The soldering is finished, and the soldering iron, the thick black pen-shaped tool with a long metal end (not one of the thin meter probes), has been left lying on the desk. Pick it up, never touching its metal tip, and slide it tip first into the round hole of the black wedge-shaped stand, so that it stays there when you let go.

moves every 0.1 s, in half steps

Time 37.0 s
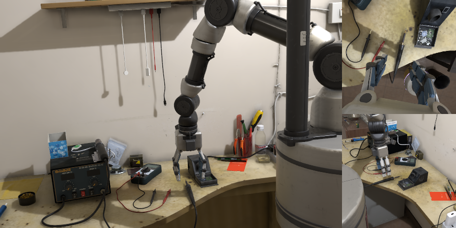C514 R508631573499599510599500512073e540494546

hold
hold
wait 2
R501508501500500500488
R500520503500500500476
R499534504
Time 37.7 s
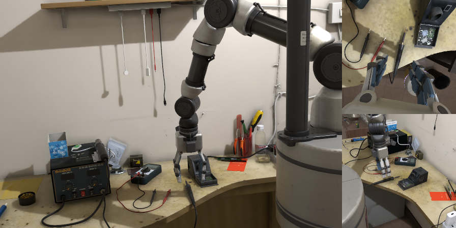C514 R509633573499599510599500512066e540496546

R499542504500500500470
R499550504
R499550504
R499544504
R499534504501500501500
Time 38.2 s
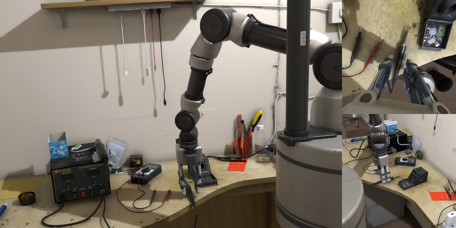C514 R508645575499600510599500512036e537506549

R500520503
hold
hold
R500498500500500500464
hold
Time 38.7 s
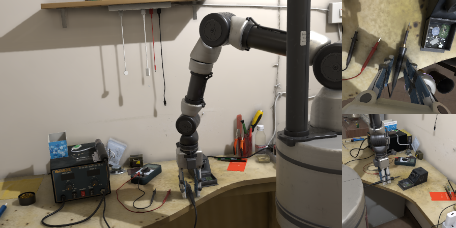C514 R508648575498599510599500512035e536509550

R500500500
hold
hold
hold
hold
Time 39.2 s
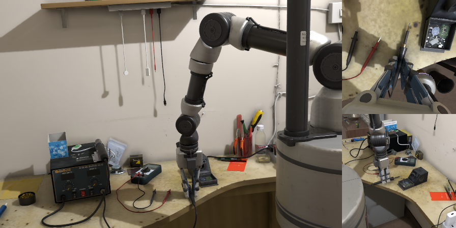C514 R508648575498599510599500512017e536509550

hold
R503484500
R506466500499498499500
R517446499497496497500
R533436500494492495500
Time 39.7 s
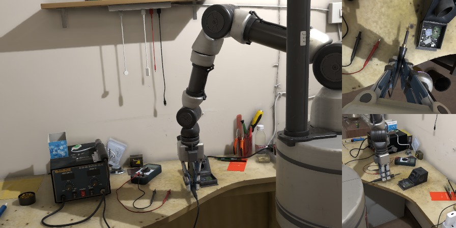C514 R511640575499600509599499514017e538503549

R555430501488484489500
R572430503484476485500
R581444505481470485500
R580460510481470485500
R573478517478470488500
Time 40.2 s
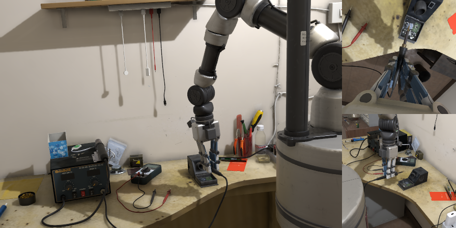C514 R529625576510599496593492537017e549489553

R568488523477470490500
R551498533477474493500
R536508538479478497500
R515514537483486501500
R501516535492492503500
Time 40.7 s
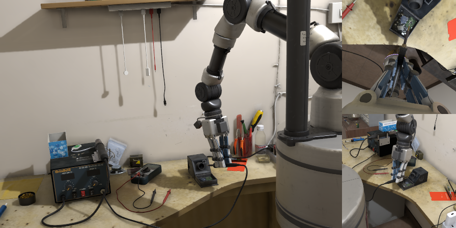C514 R539626585515597480584499554017e556494563

R494512524497496503500
R494508513
hold
hold
hold
hold
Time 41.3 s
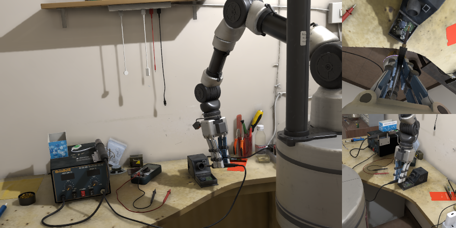C514 R538628587514597480583500555017e557497565

hold
R493502510
R485506519
R478512531
R474514538
R473516543
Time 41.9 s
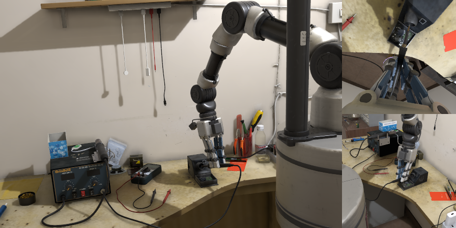C514 R534630593514597479583500555017e555502567

R473516543
R476514535
R482512529
R486508522
R488506516
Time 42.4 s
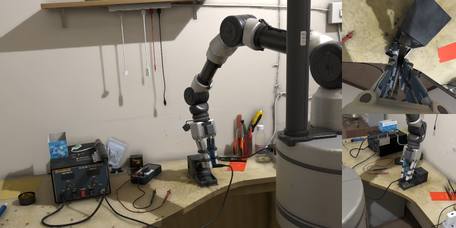C514 R528633602514597479583500555017e554512570

R492504512
R493504510
R493504510
R493504510
R495504509
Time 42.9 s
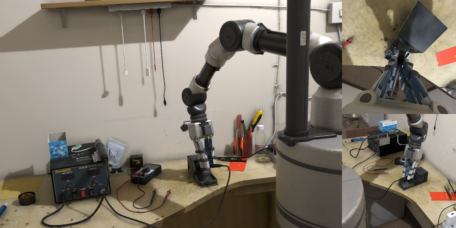C514 R526634605514597479583500555017e554516570

R496502507
R496500504
hold
hold
hold
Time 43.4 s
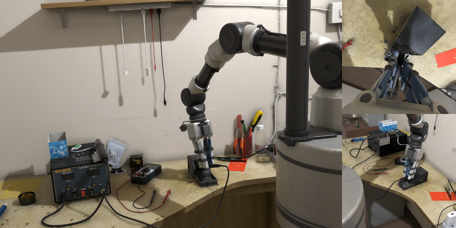C514 R526635606514597480583500555017e554517571

R500500500500498500519
hold
hold
hold
hold
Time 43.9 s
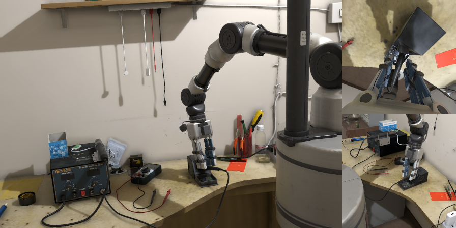C514 R526635606514597480583500556036e553517571

hold
R500490500500500500512
R500472500
R504444496500500500524
R509420487
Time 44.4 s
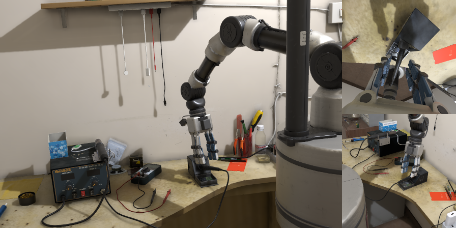C514 R526627605514597480583500556054e554512570

R514406478
R521408468
R524422465
R522442466
R516466476
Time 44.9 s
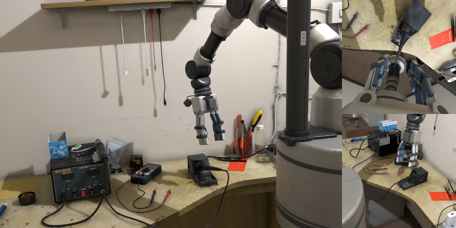C514 R531607597514597480583500556061e559490563

R508486488
hold
hold
hold
hold
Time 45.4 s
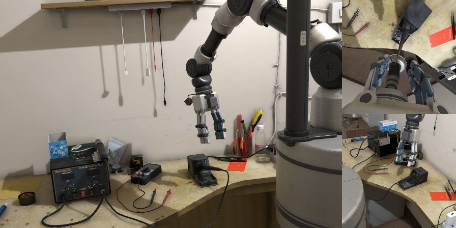C514 R532606596514597480583500556061e560488562

hold
hold
hold
hold
hold
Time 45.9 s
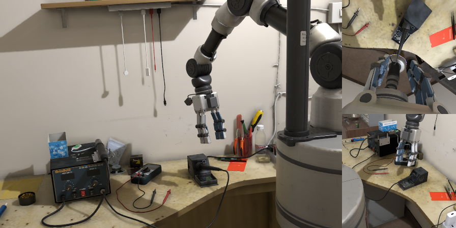C514 R532606596514597480583500556061e560488562

done
